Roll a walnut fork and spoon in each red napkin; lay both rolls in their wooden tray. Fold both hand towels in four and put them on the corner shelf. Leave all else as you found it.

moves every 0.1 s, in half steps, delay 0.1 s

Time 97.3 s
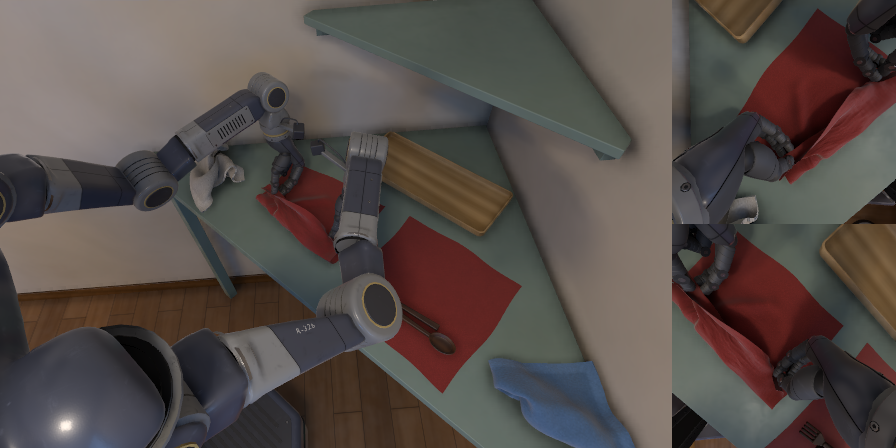C554 R487690377456574449532566568000t516545622i524556625m505552622r490541562l479540557e498637306 L453691411456574450436434459008t515464624i523443625m506441625r490459561l479461556e397649382

R510492512509500493500i500505500r500500502l500500502 L509490507507500493500t500503500i501495500m500497500r500500502
R516484515516500488500r500500502 L512484512516500486500
R516480517519500485500r500500502 L512482514519500485500i500501500m500501500r500500502
R516482517519500483500r500500502l501500501 L512482514519500483500r500500502
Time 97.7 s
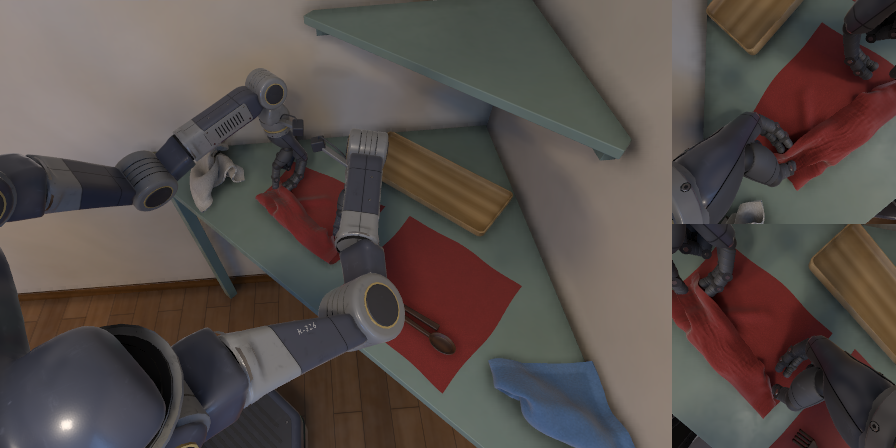C554 R490689380461581455536558573018t515530624i524563625m506563625r490541564l478539558e498636305 L455688414461581456432442454019t515470624i524436625m506436625r490459564l478461559e396649382

R516484517519500483500 L514484516519500483500
R515486519519500485500t500495500i500505500m500505500r500499501 L514488516519500485500t500504500i500496500m500496500r500501501
R517490519519500485500t500489500i500511500m500511500 L514488516519500485500t500511500i500489500m500489500r500501501
R516490517519500485500 L514490514517500484500
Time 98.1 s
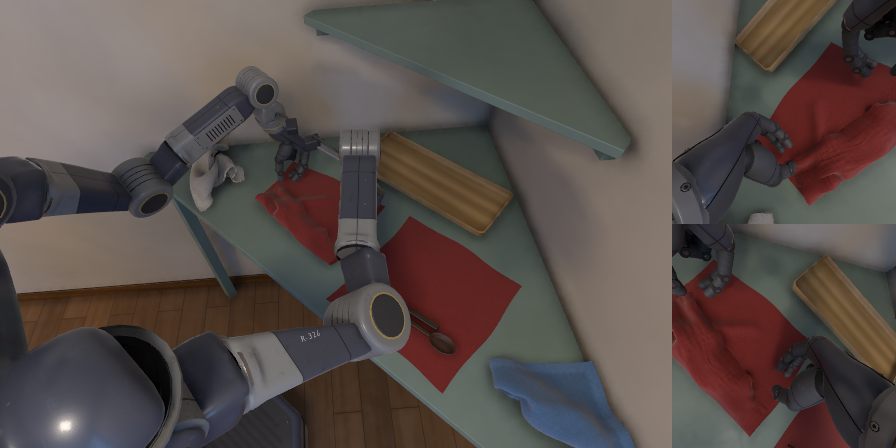C554 R494686385472590468542542580022t515528624i524565625m506566625r490540566l479539559e500637302 L459686418471590468426458447022t515472624i524435626m507435626r490459566l478461559e393652380

R516490517519500485500 L512492514517500484500
R516492517517500484500 L514492516519500483500
R516494517517500484500e506500491 L514492514519500483500
R516494517519500485500 L514492514519500485500
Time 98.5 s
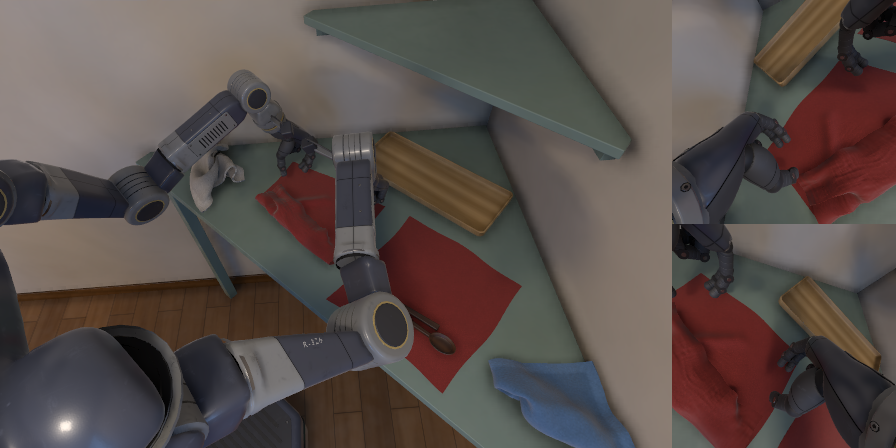C554 R498685389481596478546528584039t515520624i524574625m506574625r490540566l479539559e501638300 L462685422481596479422472443040t515480624i524426626m507426626r490460566l478461559e391655378

R518492517519500485500 L514494516519500485500
R515494519519500485500 L516494517517500484500
R515496519519500483500 L514496516517500484500
R514498516517500484500 L514496514517500484500
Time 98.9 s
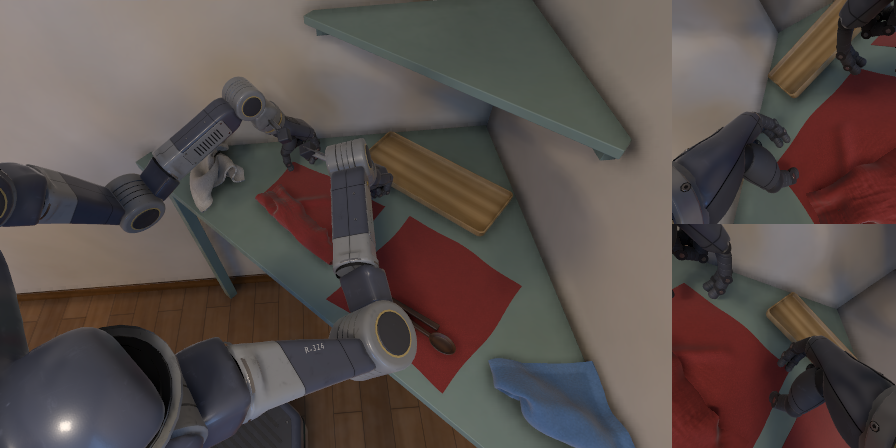C554 R502683394493599492548511587040t515519624i524574625m506574625r490540566l479539559e502639297 L466684426493599492420489441040t515481624i524426626m507426626r490460566l478461559e388658375

R507498507509500491500 L507498507512500490500
L502498502
hold
R500500500
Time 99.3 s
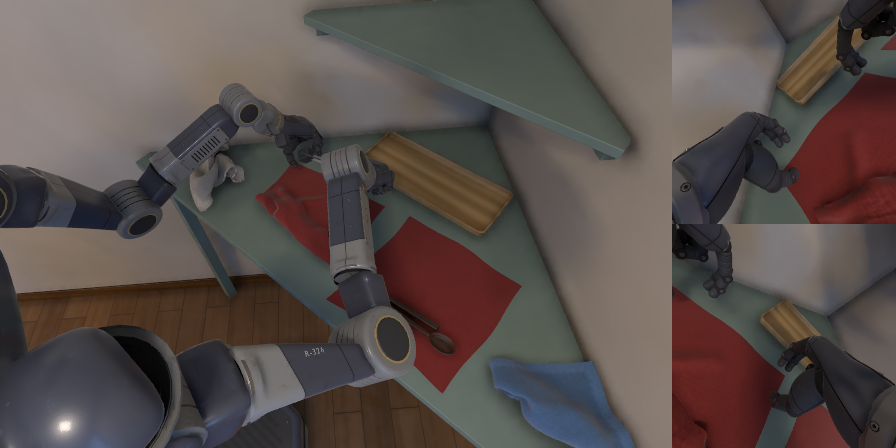C554 R505683397500600500548500588040t515519624i524574625m506574625r490540566l479539559e501641295 L468683429500600500420500440040t515481624i524426626m507426626r490460566l478461559e386660373

hold
R498498498
hold
R498500498 L496500497
R495510503502502500500 L488510496
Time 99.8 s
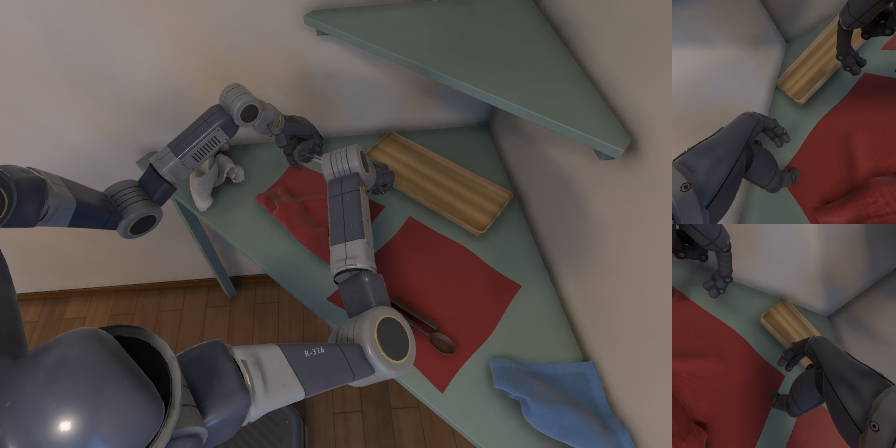C554 R505683397500600500548500588040t515519624i524574625m506574625r490540566l479539559e501641295 L468683429500600500420500440040t515481624i524426626m507426626r490460566l478461559e386660373

R490520511 L478522497
R488524512 L474524496
R493522509500500498500 L476522496
R495518505 L485518496
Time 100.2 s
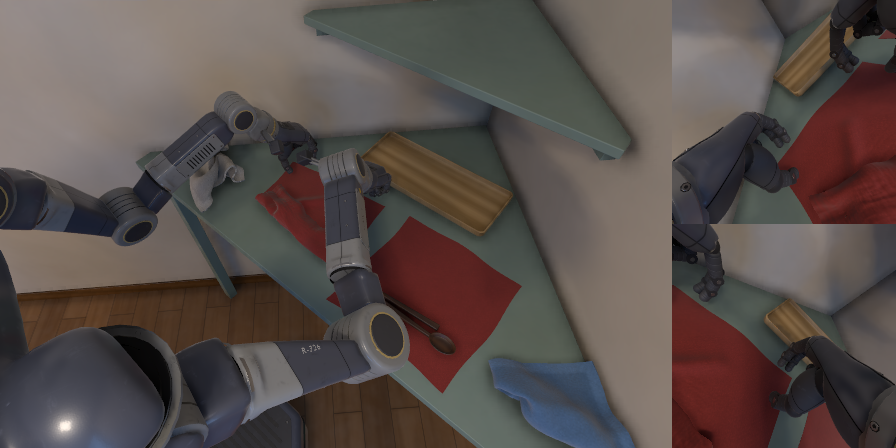C554 R503688399500600500549500587040t515519624i524574625m506574625r490540566l479539559e500642297 L464688428500600500420500440040t515481624i524426626m507426626r490460566l478461559e384662371

R495516503 L490516496
R498514500 L494514499
R498512498e502498502 L496514499
R498510498 L498510498
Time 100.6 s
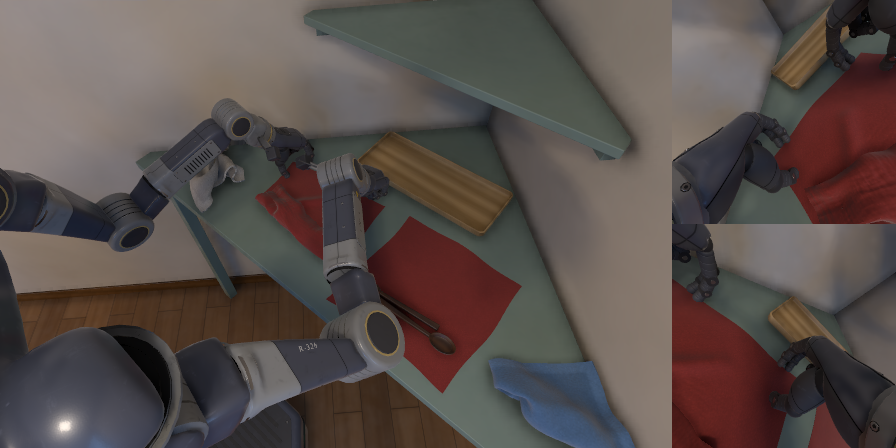C554 R503692400500600500549500587040t515519624i524574625m506574625r490540566l479539559e498643298 L462692428500600500420500440040t515481624i524426626m507426626r490460566l478461559e382664368

R500508498 L500508498
R498506498 L500506498
R498504500 L500506498
hold
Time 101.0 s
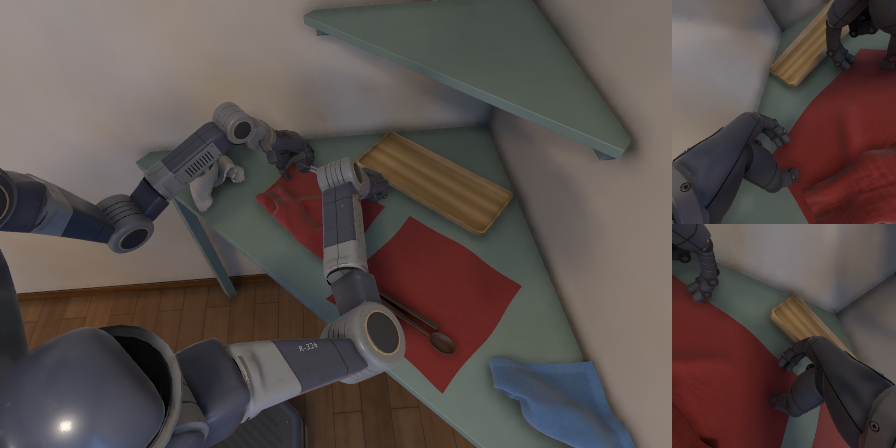C554 R503693400500600500549500587040t515519624i524574625m506574625r490540566l479539559e498643298 L462694428500600500420500440040t515481624i524426626m507426626r490460566l478461559e382665368

R500500498
L498498498
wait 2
R498500498 L498500498
R498504498 L498502498
R498506498 L498504498
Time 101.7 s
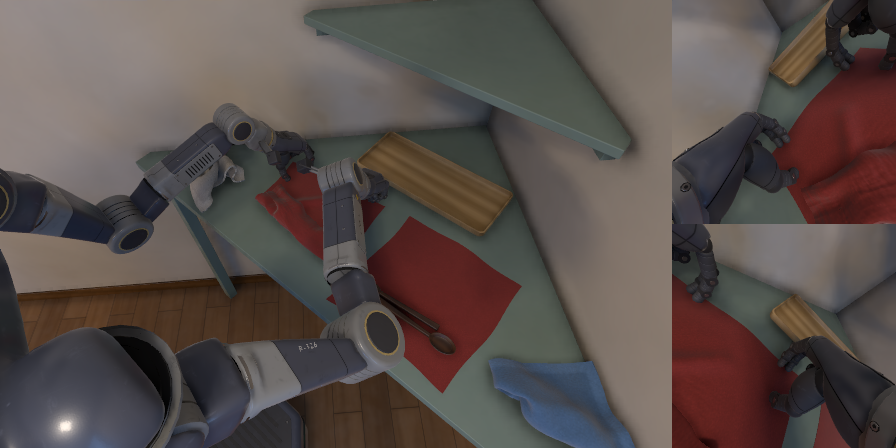C554 R503694400500600500549499587040t515519624i524574625m506574625r490540566l479539559e498643298 L462694428500600500420500440040t515481624i524426626m507426626r490460566l478461559e381665368

R498506498 L500506498
L500508500498498502500
Rt500504500i500497500m500496500 Lt500495500i500505500m500504500
Rt500505500i500496500 L498508498i500505500m500505500
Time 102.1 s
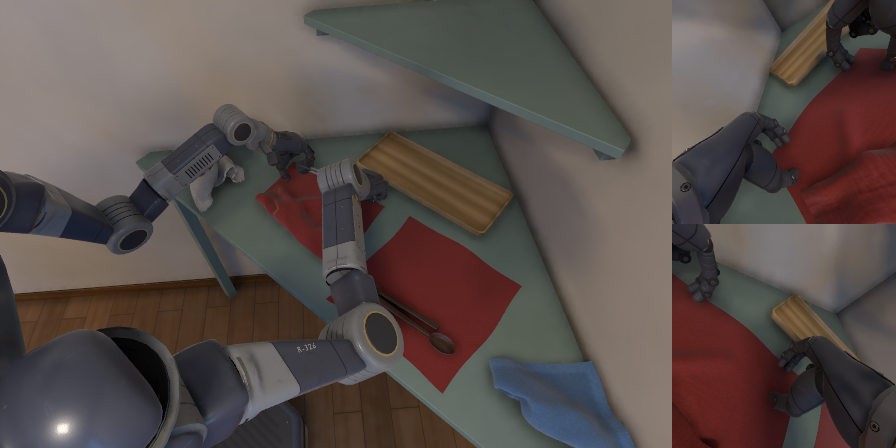C554 R503694400500600501549499587040t515519624i524574625m506574625r490540566l479539559e498643298 L462694428501600500420501440040t515481624i523426625m507426625r490460566l478461559e382665368

Ri500496500m500496500 Lt500495500i500505500m500505500
R500504498i500496500m500496500 Lt500495500i500505500m500505500
Rt500504500i500496500m500496500 L496506497i500505500m500505500
Ri500496500m500496500 Lt500495500i500505500m500505500
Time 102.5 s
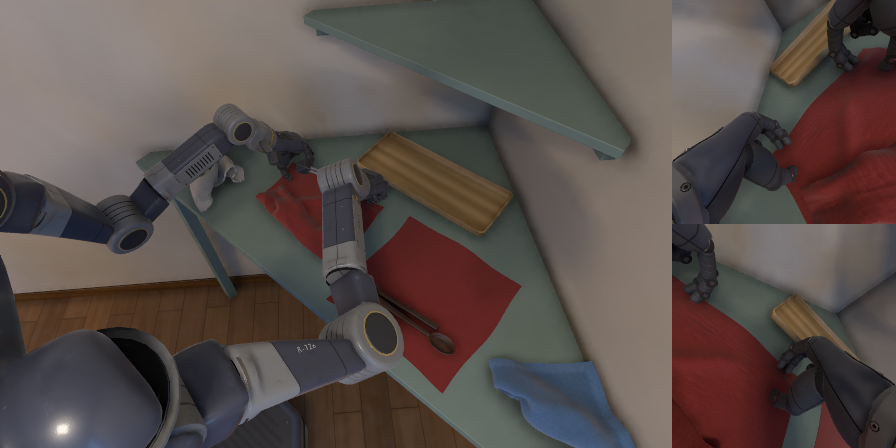C554 R502694400500600501549499587033t515522624i524570625m506570625r490540566l479539559e498643298 L462694428501600500420501440032t515478624i524430625m507431625r490460566l478461559e382665368

Ri500496500m500496500 Lt500495500i500506500m500505500
R498502498t500504500i500496500m500496500 Lt500495500i500506500m500505500
Rt500504500i500496500m500496500 Lt500495500i500506500m500505500
R498504498t500504500i500496500m500496500 Lt500495500i500506500m500505500
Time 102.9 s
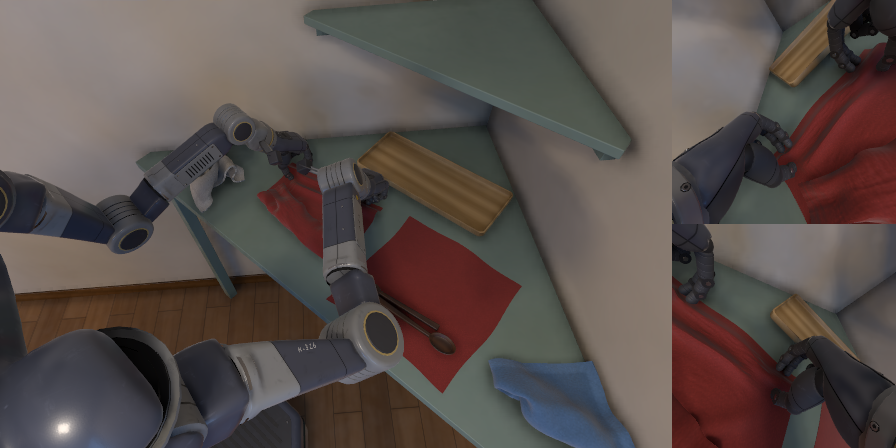C554 R503694400500600501549499587025t515525624i524565625m506565625r490540566l479539559e498643298 L462694428501600500420500440020t515472625i524436626m507437625r490460566l478461559e382665368

Rt500504500i500495500m500496500 Lt500495500i500506500m500505500
R500504498t500504500i500495500m500495500 Lt500495500i500507500m500506500
Rt500505500i499495500m500495500 Lt500495500i500507500m500506500
Rt500505500i499495500m500495500 Lt500495500i499508499m500506500
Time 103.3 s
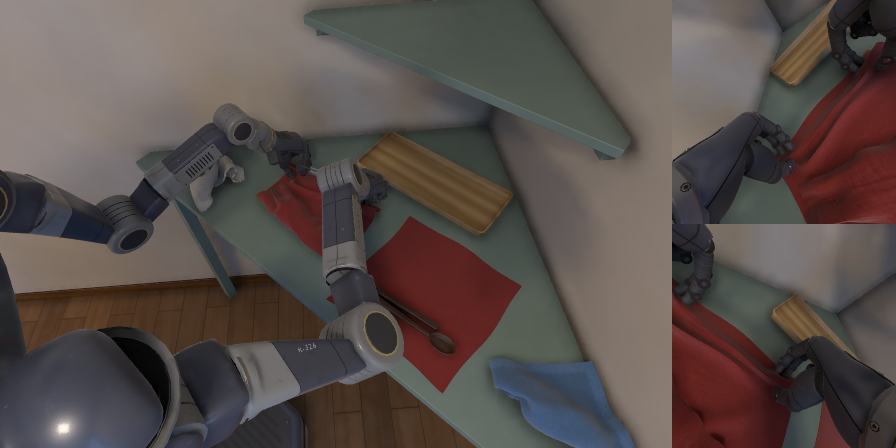C554 R502694400500600501549499587018t515528624i524561625m506561625r490540566l479539559e498644298 L462694428501600500420501440010t515467625i524441626m507442626r490460566l478461559e382665368

Rt500505500i499495500m500495500 Lt500495500i499508499m500506500
R501506496t501505500i500494500m500495500 Lt500494500i499508498m500506500
R501506496t501506500i500494500m500495500 Lt500493499m500504499
Rt500507499i500493499m500494499 Lt500491497m499505497
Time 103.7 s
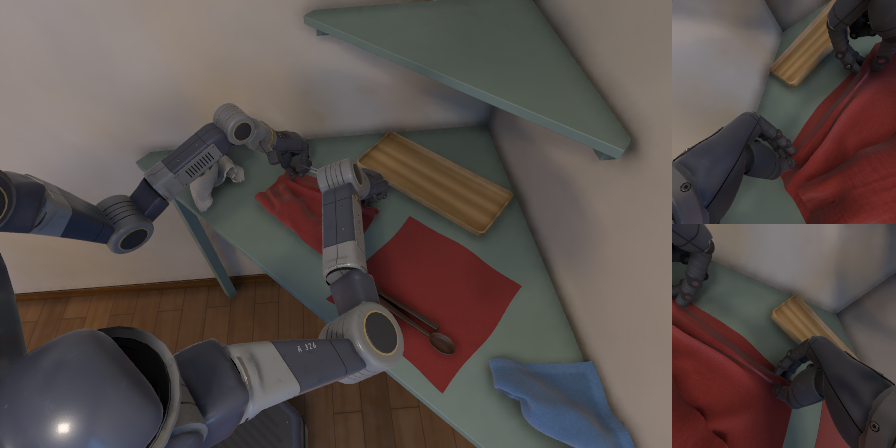C554 R502694400500600501549499587009t515532625i524556626m506555626r490540566l479539559e498644298 L462694428501600500420501440000t516464626i524449626m507448626r490460566l478461559e382665368

Rt500502499i500493498m500498499 L498508498t500482494i497508497m498510495r500500497l501499498
Rt501509498i499495498m500495498 L498506498t501475490i496511495m498513493
R501506496t502518495i497492497m499492496r500501498l500500498 Lt501475490i496511495m499513494l501499497
R501504496t503525492i496490496m499489495r500500497 Lr500500497
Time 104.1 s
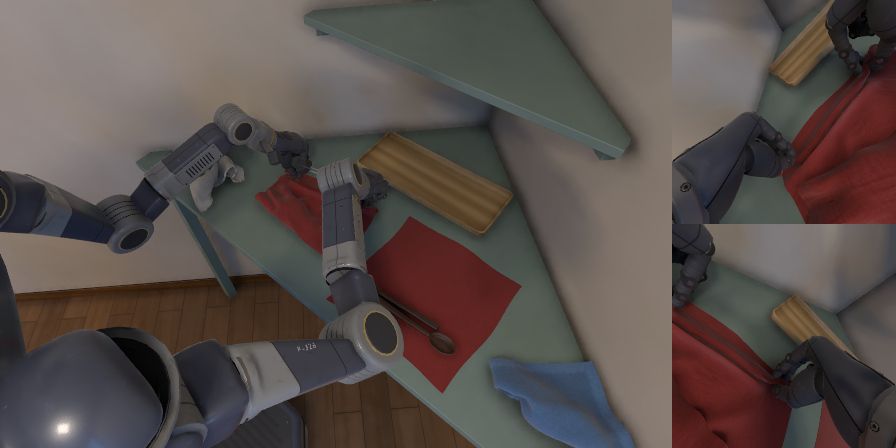C554 R502694400500600501549499587005t515532625i525550625m507553626r490540566l479539559e498643298 L463694428500600500420500440000t516459625i523453625m506451625r490460564l479460558e382665368

Rt502524491i497490496m499490495l500500497 L496504501l500500498
Rm499491495r500500497 L496504501m502509495r500500497l500500498
Rt502523491i497489495r500500497l501501498 Lr500500497l500500498
Rl501501498 L496506501l500499498
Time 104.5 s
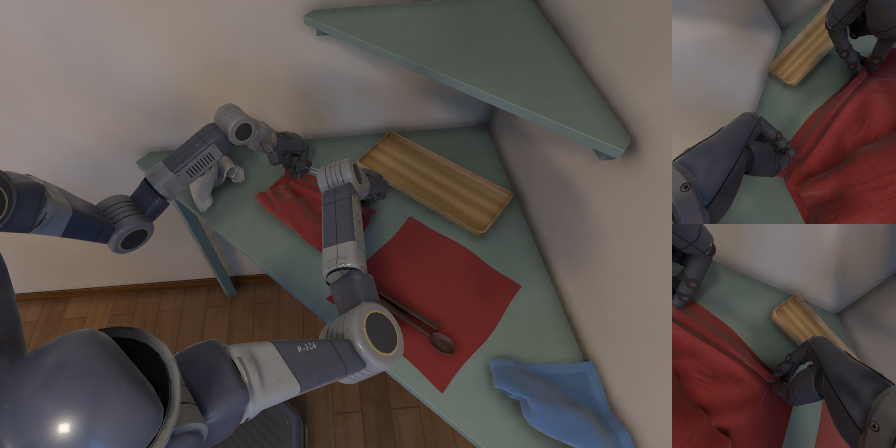C554 R502694400500600501549499587000t516536625i524550625m507550625r490540563l479539557e498644298 L463694428500600500420500440000t515457624i523453625m502454625r491460561l479460555e382665368

Rr500500497l501501498 Lr500499497l500499498
Rl500500498 Ll500499498
Rr500501497l500500498 Ll500499498
Rl500500498 Lr499499498
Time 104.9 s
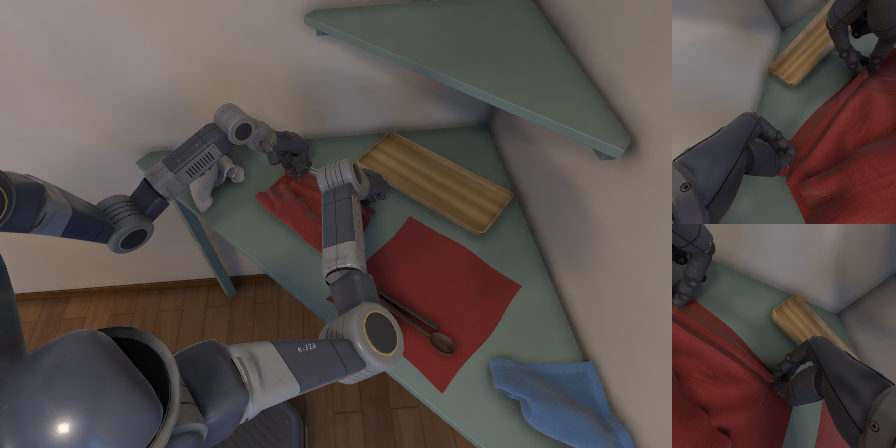C554 R502694400500600501549499587000t516536625i525550625m507551625r490540559l479540554e498644298 L463694428500600500420500440000t517458624i524452625m507453625r491459558l479459552e382665368

Rl500501498
Rr499501498 L496504499r499499499
R501496496 L494498497r500498499
R499490494r499501499l500501499 L495492495
R497482491m498490495r500502499 L493486495
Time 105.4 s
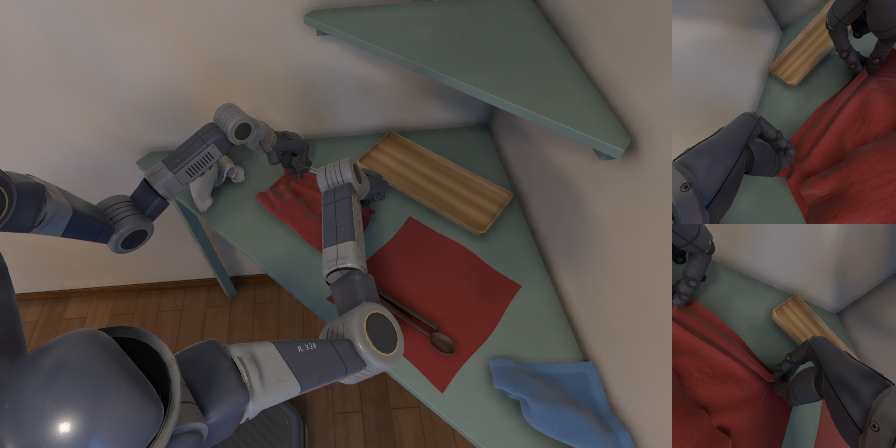C554 R502694400500600500549500587000t516536625i525550625m507551625r490542556l478541551e498644298 L462694427500600500420500440000t517458624i524452625m507453625r490458556l478458551e382665368

R495480491 L493482495502502500500
R497480491 L495480495
R495480493 L497480493
R495482493498500500500 L497480493
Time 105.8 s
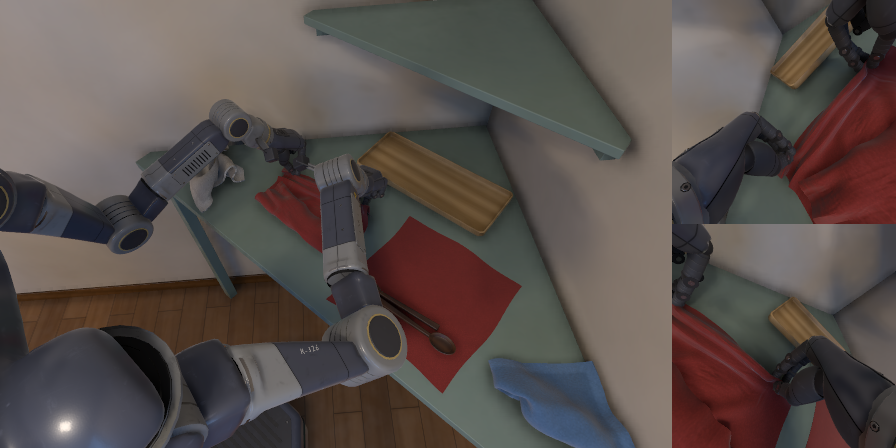C554 R502690399500600501549499587000t515536625i525549625m505551625r490543556l478542551e499643297 L461691427500600500420500440000t516456624i524451625m507454625r490457556l478458551e381665368

R497484495 L495482495
R496488497 L496488497
R498494498 L498496498
hold
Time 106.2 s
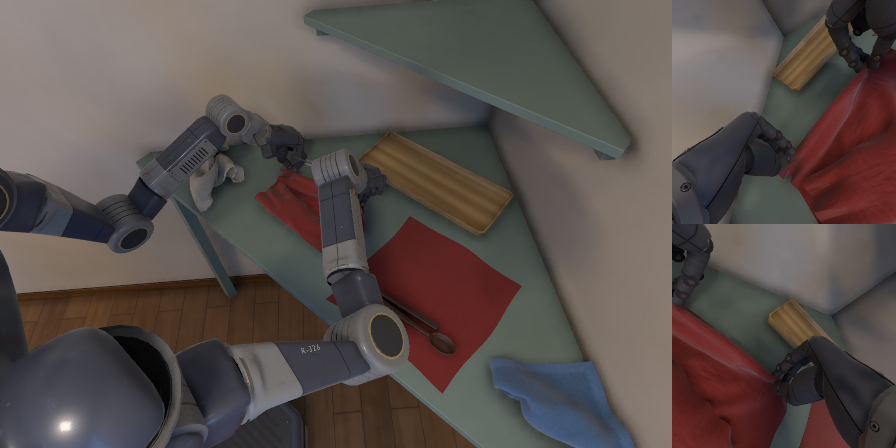C554 R501687398500600500549500587000t515536625i525549625m505550625r490543556l478542551e500643297 L461687426500600500420500440000t516456624i524451625m507454625r490457556l478458551e381665368

hold
L501498496
Lt500487494i498506497m498503496r500501502l500500501
Ri496490496 L499500494t499503499i500494500m499491500r500503503
L499500494502500498500t499517501i500484501m500483502r500502508l501502504
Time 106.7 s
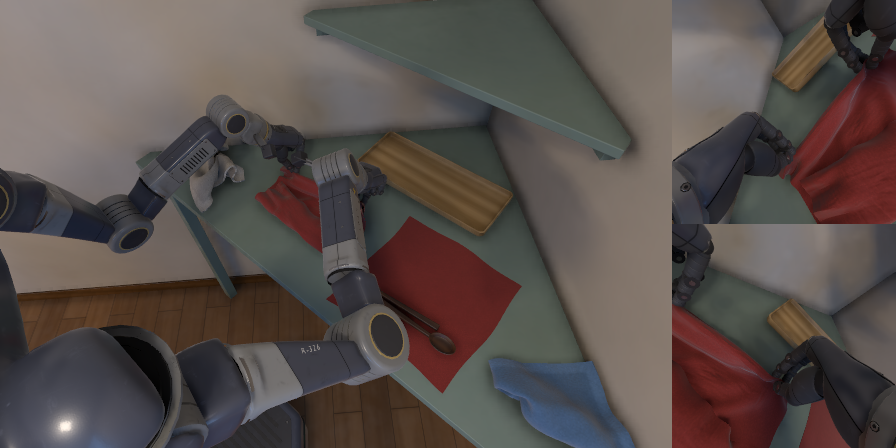C554 R501687398500600500549500587000t515536625i525549625m505550625r490543556l478542551e500642297 L461687426500600500420500440000t516456624i524451625m507454624r490457556l478458551e381665368

L501500494t499520502i500484501m501482502r500502508l501502507
Lt499517501i500486500m500484501l501502506
L501500496500500498500i499493499m500491500r500500502
L501500496r500500502l500500502
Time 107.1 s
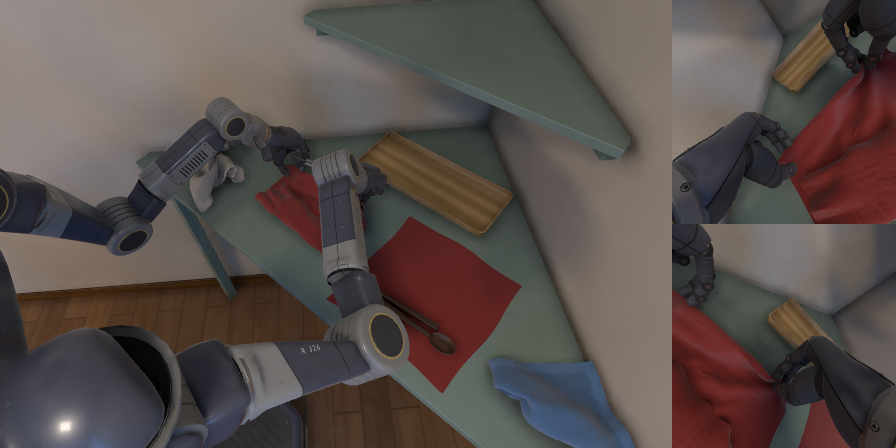C554 R501687398500600500549500587000t515536625i524549625m505550625r490543556l478542551e500642297 L461688425501600501420501440023t515473625i524434626m507436625r490460565l479460558e381665367

L499500496502500498500r500500501l500500501
hold
L498502498
L500504498
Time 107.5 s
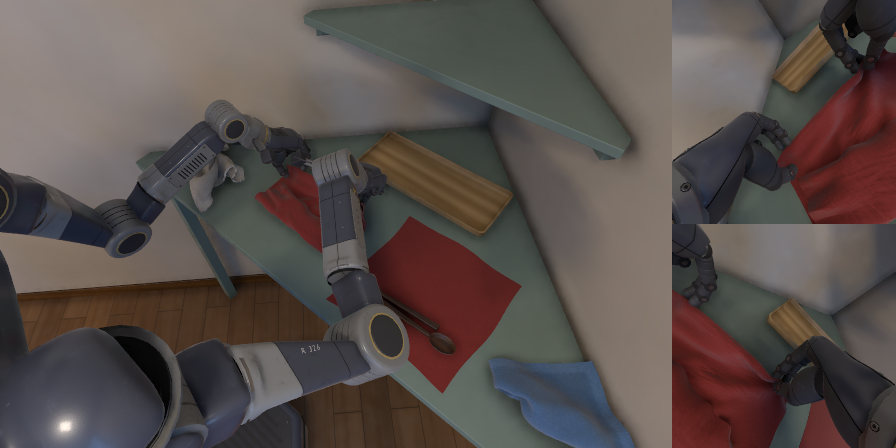C554 R501687398500600500549500587000t515536625i524549625m505550625r490543556l478542551e500643297 L461688424502600502420503440029t515475624i523431625m507431625r490460566l479461559e381666366

L500508498
L498510498
L498512498
L498514498
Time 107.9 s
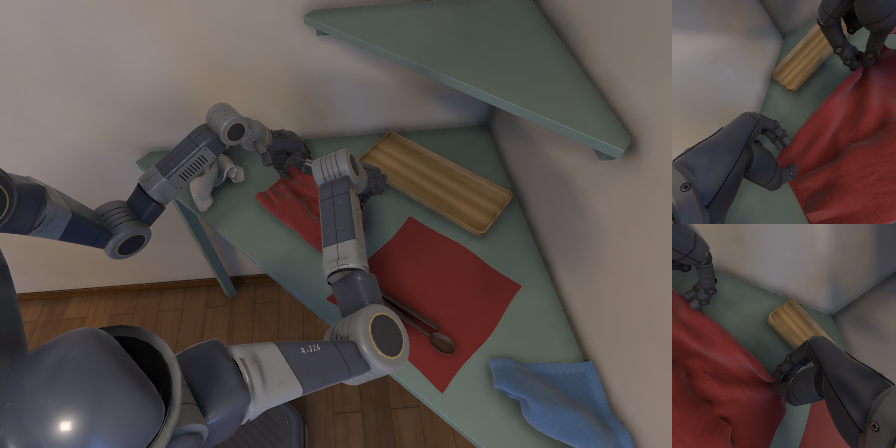C554 R501687398500600500549500587000t515536625i524549625m505550625r490543556l478542551e500643297 L461690424502600502420503440029t515475624i523431625m507431625r490460566l479461559e380666365

L500516498
L500516500
L498510498
L498502498
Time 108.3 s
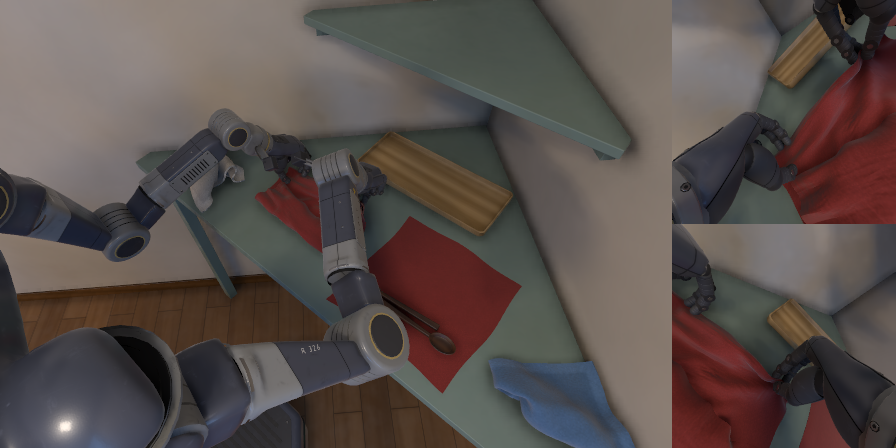C554 R501687398500600500549500587000t515536625i524549625m505550625r490543556l478542551e500643297 L461693424502600502420503440029t515475624i523431625m507431625r490460566l479461559e380667364

hold
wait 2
L498500500
L498504500
L500506498
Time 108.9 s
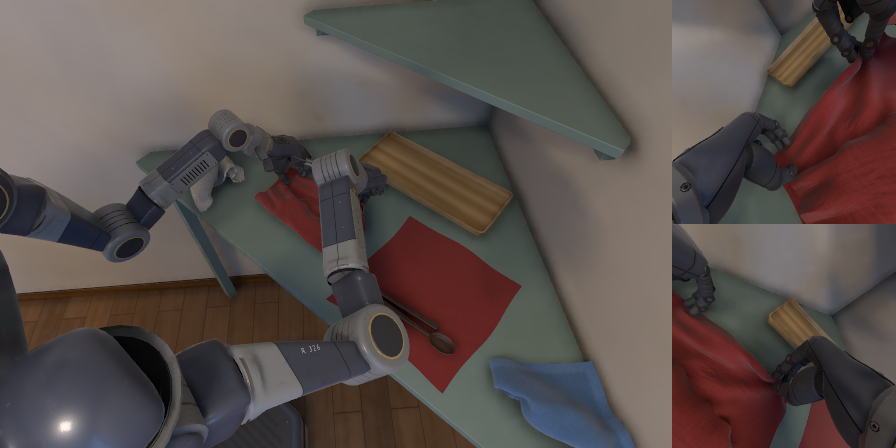C554 R501687398500600500549500587000t515536625i524549625m505550625r490543556l478542551e500643297 L461694425502600502420503440029t515475624i523431625m507431625r490460566l479461559e380667364

L500506498
L498508498
L498508498t500499501
hold
Lt500497501i500502501m500504500
L498510498t500494500i500504500m500505500
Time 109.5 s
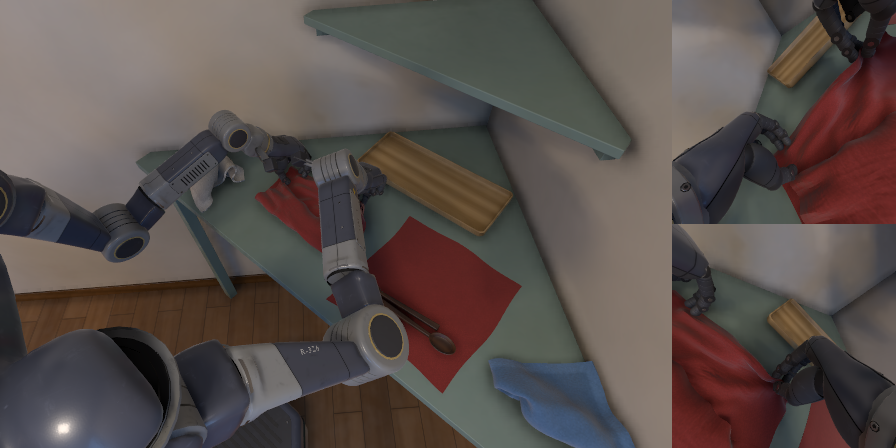C554 R501687398500600500549500587000t515536625i524549625m505550625r490543556l478542551e500642297 L461694425502600502420503440030t515476624i523431625m507431625r490460566l479461559e380667364

Li500505500m500505500
Lt500493500i500506500m500505500
Lt500493499i500505500m500505500
Lt500493499i500505500m500505500
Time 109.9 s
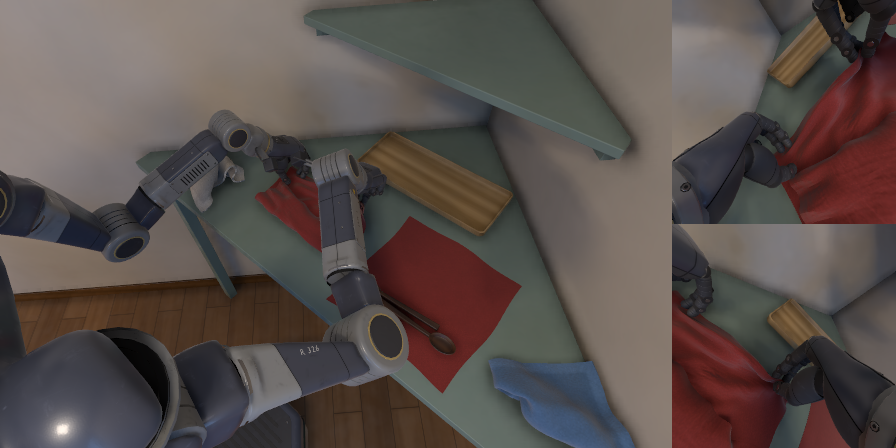C554 R501687398500600500549500587000t515536625i524549625m505550625r490543556l478542551e500642297 L461694424502600502420503440022t515474625i523436625m507437625r490460566l479461559e380667364

L498510500t501492499i500506500m500506500
Li500505500m500506500
L498508498i500506500m500506500
Lt500495500i500506500m500506500
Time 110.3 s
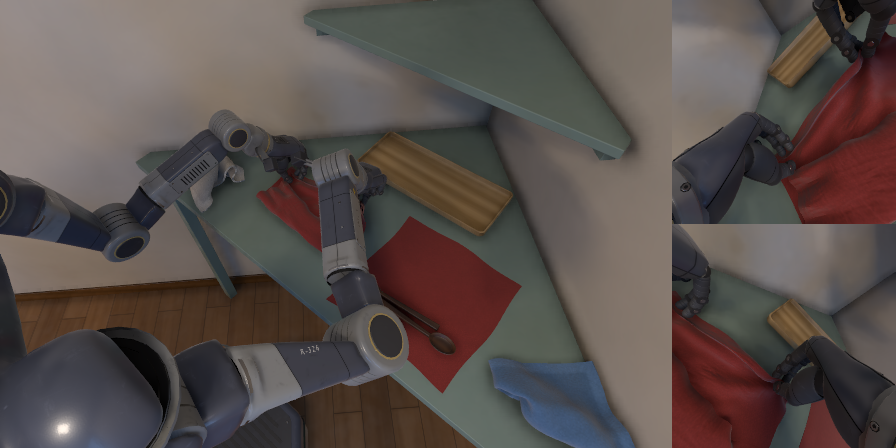C554 R501687398500600500549500587000t515536625i524549625m505550625r490543556l478542551e500642297 L461694425502600502420503440010t515468625i524443626m507444626r490460566l479461559e380667364

Lt500494500i500506500m500506500
Lt500494500i500506499m500506500
L498510498t500493499i500506498
Lt500493499m499502499
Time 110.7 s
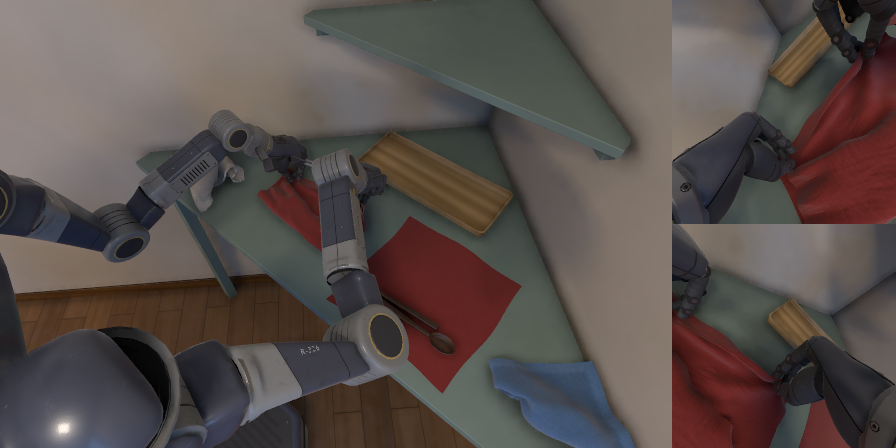C554 R501687398500600500549500587000t515536625i524549625m505550625r490543556l478542551e500642297 L461694425502600503420503440002t515466625i524449626m507449626r490460566l479461559e380667364

Lt501488497i499504499m499506497r500500499
Lt502479493i497507498m499510495r500500497l500500497
L496510497t503473489i496510496m498513493
Lm498513493r500500497l501500497
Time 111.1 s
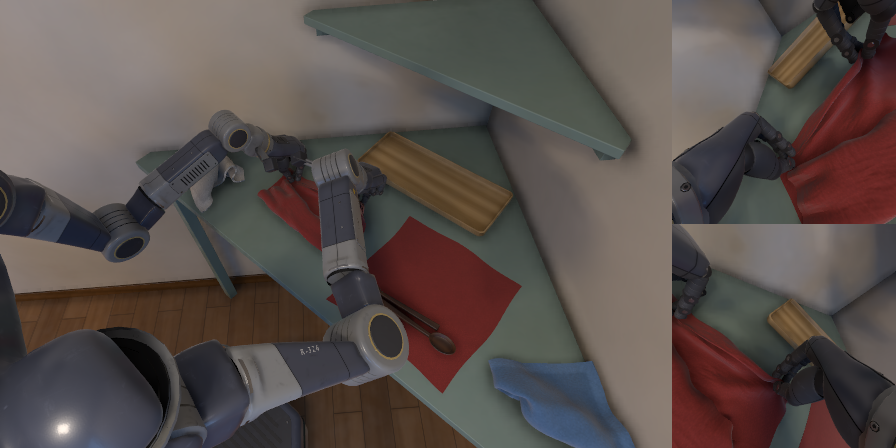C554 R501687398500600500549500587000t515536625i524549625m505550625r490543556l478542551e500642297 L462694425502600503420503440000t515465626i524452625m507450626r490460565l479461559e380667364

L496508497m496513493r500500497l501499498
Lt503473490r500500497l501499498
Lr500500497l500500498
Lr500500497l500500498
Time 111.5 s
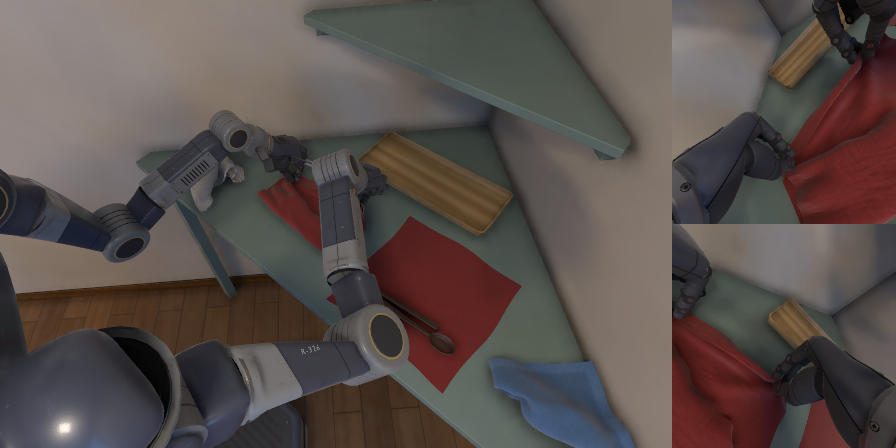C554 R501687398500600500549500587000t515536625i524550625m505550625r490543556l478542551e500643297 L462694425502600503420503440000t514465625i522453624m508451626r490460561l479460555e380667364

Ll500500498
Lr500499498l500499498
Lr500499498l500499498
L498498500500500500500
L498498498r499499499l500499499
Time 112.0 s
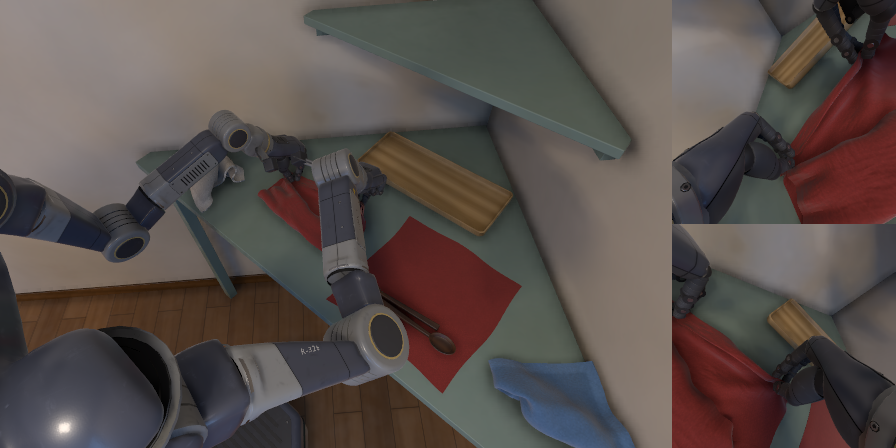C554 R501687398500600500549500587000t515536625i524550625m505550625r490543556l478542551e500642297 L462694425502600503420503440000t514464625i522453625m508451626r491459557l479459552e380667364

L496500497i498510496
L496496497r499499499
L496492497r500498499
L496488497t502475490m497513493
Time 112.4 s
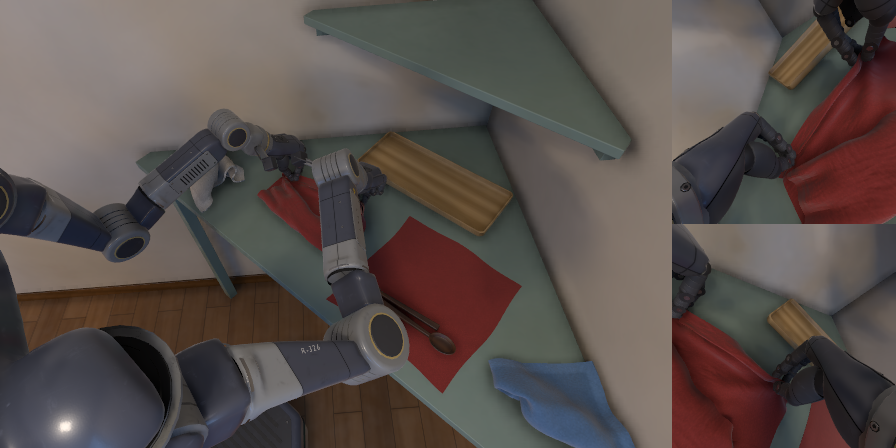C554 R501687398500600500549500587000t515536625i524550625m505550625r490543556l478542551e500643297 L462693425503600503420504441000t515462625i523457623m508451626r490459557l478458551e380667364

L498486500
L498490500i497505497
hold
Li496506497
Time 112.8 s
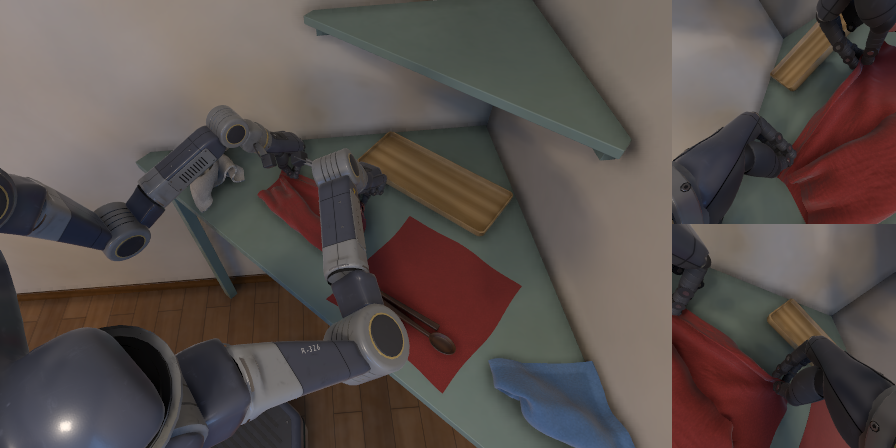C554 R501687398500600500549500587000t515536625i524550625m505550625r490543556l478542551e500643297 L461691425502600503420503440000t514460625i524456623m505451627r490457556l478458551e380667365

hold
hold
Li497509496
hold
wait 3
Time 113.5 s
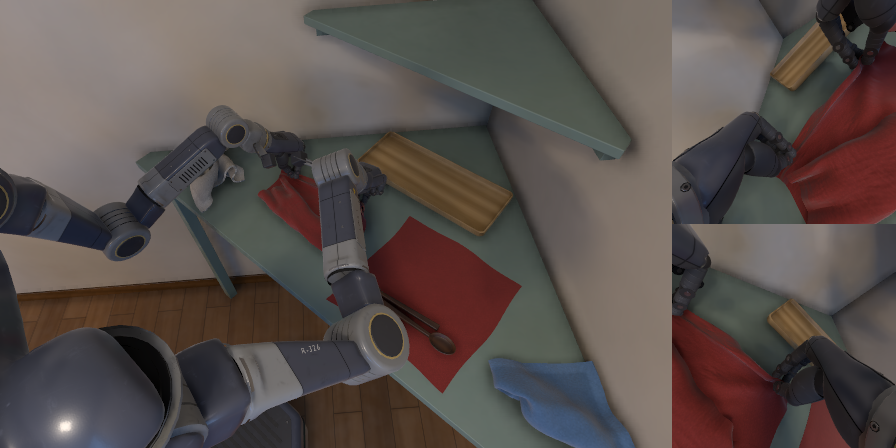C554 R501687398500600500549500587000t515536625i524550625m505550625r490543556l478542551e500643297 L461691424502600503420503440000t515457624i525455624m505451627r490457556l478458551e380667365

hold
hold
hold
R493488491 L497486495500500502500
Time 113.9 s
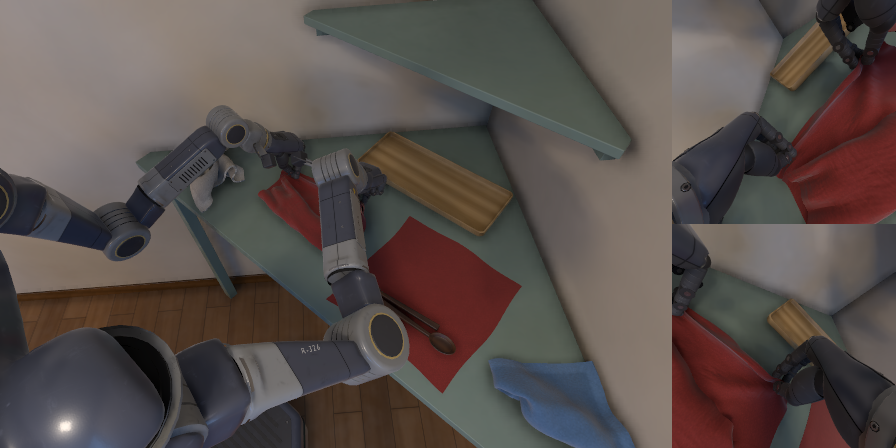C554 R501687398500600500549500587000t515536625i524550625m505550625r490543556l478542551e500643297 L461691424502600503420503440000t515455623i525454624m505452626r490457556l478458551e380667365

R488476484 L495474493498500502500
R485472481 L493470491
R485472481 L492472489498498502500
R483474481 L490476488
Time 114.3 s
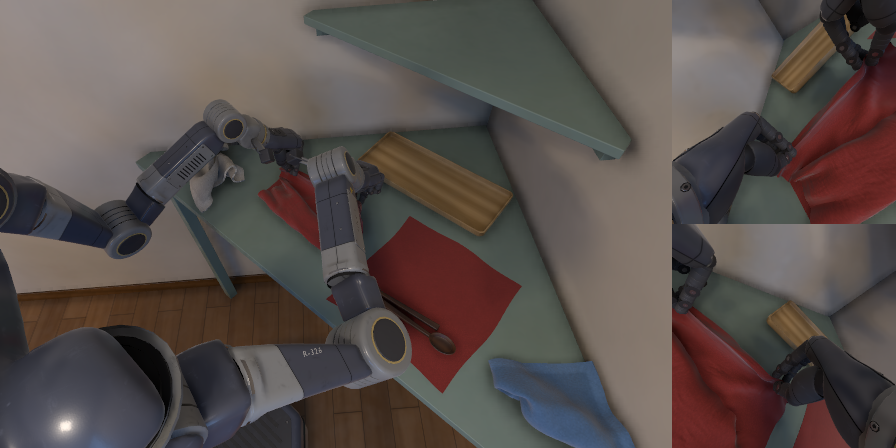C554 R499683395500600500549500587000t515536625i524550625m505550625r490543556l478542551e500643295 L460687423502600502420502440000t515455623i525454624m505452626r490457556l478458551e380666365

R481478479 L490478486498500502500
R481480477500500502500 L490480486
R479482477 L490480484500500502500
R478486474 L486486484
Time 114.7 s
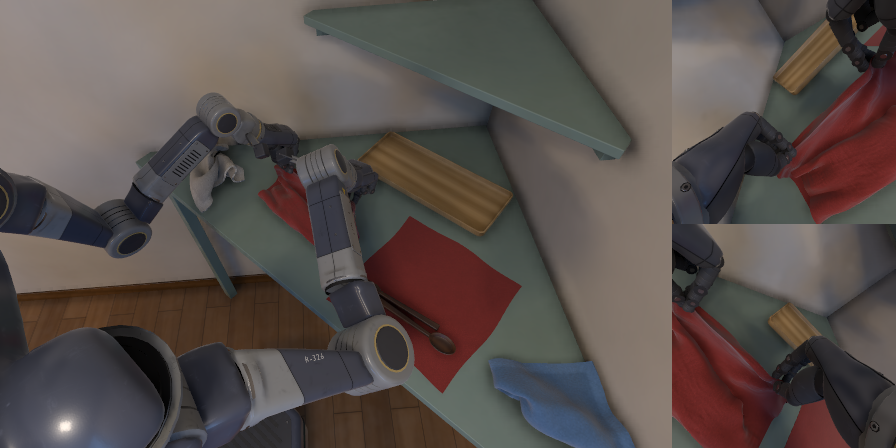C554 R495678391500600500549500587000t515536625i524550625m505550625r490543556l478542551e501643293 L459682421500600500420500440000t515455623i525454624m505452626r490457556l478458551e381666366

R478488474e504502486 L487488482
R478488472e504502486 L485488481
R476488470e502506486 L483488479
R474488470e500508486 L481488477
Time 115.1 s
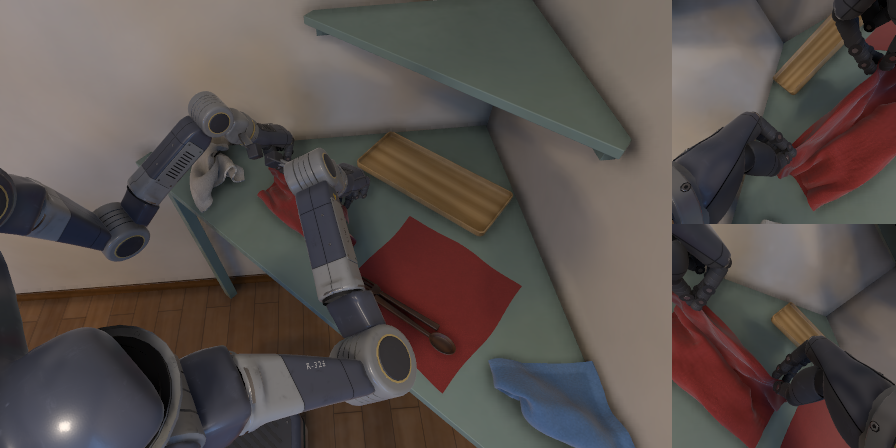C554 R491675386500600500549500587000t515536625i524550625m505550625r490543556l478542551e502645290 L456679417500600500420500440000t515455623i525454624m505453626r490457556l478458551e379667364

R472490469e498508488 L480490475
R471492465e498510486 L480490475
R469492463 L478492472
R469494463 L478494472
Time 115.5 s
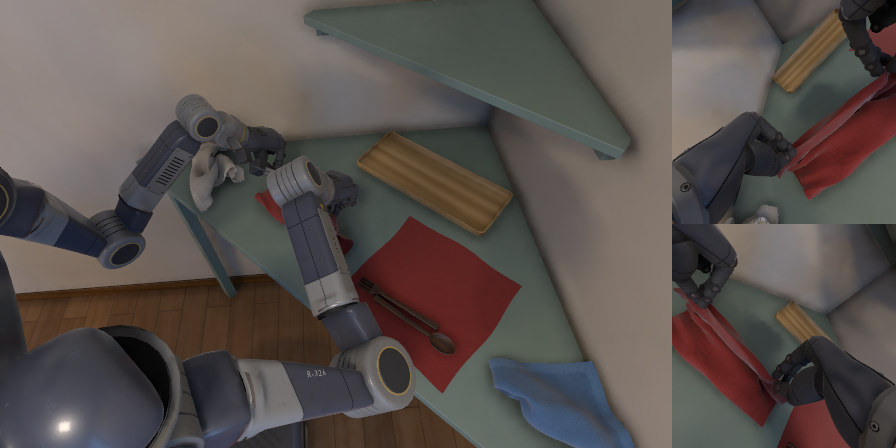C554 R485673379500600500549500587000t515536625i524550625m505550625r490543556l478542551e501647286 L452677412500600500420500440000t515455623i525454624m505453626r490457556l478458551e377669361

R471496465 L478496472
R481498477 L487498482
L495500493
hold
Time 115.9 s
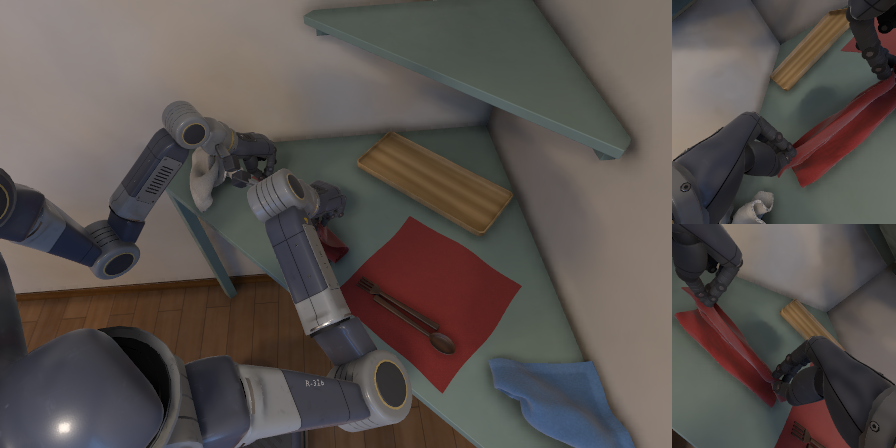C554 R479673373500600500549500587000t515536625i524550625m505550625r490543556l478542551e500650283 L448676407500600500420500440000t515455623i525454624m505453626r490457556l478458551e375670356

hold
hold
R488504486503498496500 L488502488503500496500
R478510474507498493500 L479508477505500493500
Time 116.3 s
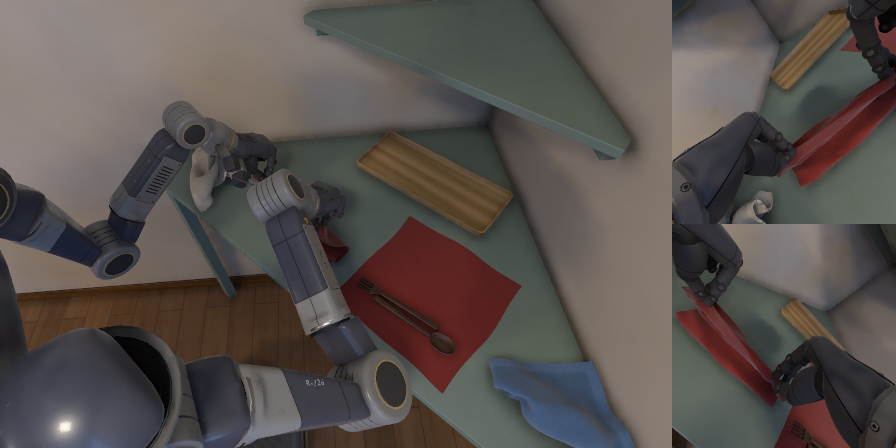C554 R479673372500600500549500587000t515536625i524550625m505550625r490543556l478542551e500649283 L448676407500600500420500440000t515455623i525454624m505453626r490457556l478458551e375670357

R475514468509500493500 L478510472507500493500
R476516470509500493500e489520468 L478510474509500493500
R478516472507500493500 L479512477509500493500
R480516475507500493500 L481514477507500493500
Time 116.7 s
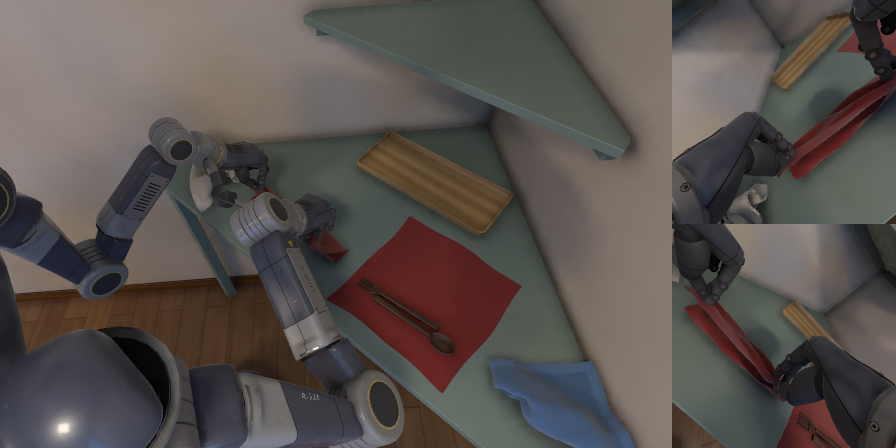C554 R475676367505600506548493587000t515536625i524550625m505550625r490543556l478542551e497654277 L443678402505600505420507440000t515455623i525454624m505453626r490457556l478458551e370674346

R479518477507500493500 L481514479507502493500
R479518477507500493500i496489495 L481514479507502493500
R481520477507500493500 L483516479507500493500
R481520477507500493500 L485516481507500493500
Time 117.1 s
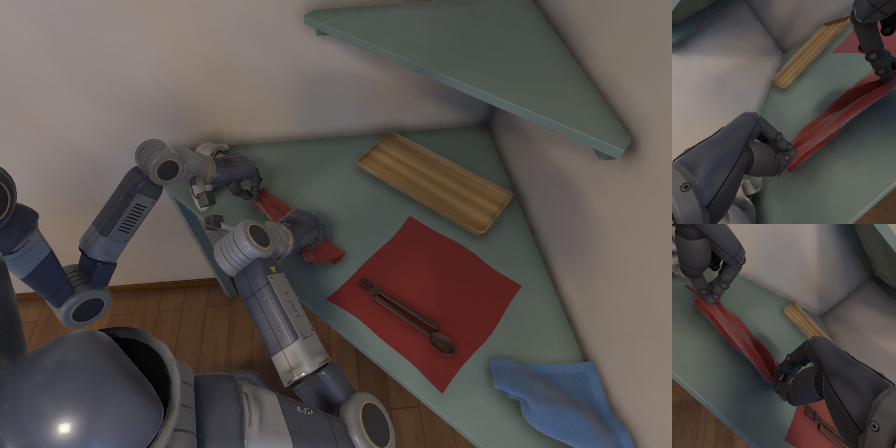C554 R471680362510599511548485587000t515536625i524550625m505550625r490543556l478542551e494658270 L440682398510599511420514441000t515455623i525454624m505453626r490457556l478458551e365675332

R483522477507500493500 L485518481509500493500
R483522479507500493500 L485518481509500493500
R485522481507498493500 L487518482507500493500
R485522481507498493500 L486518484507500493500
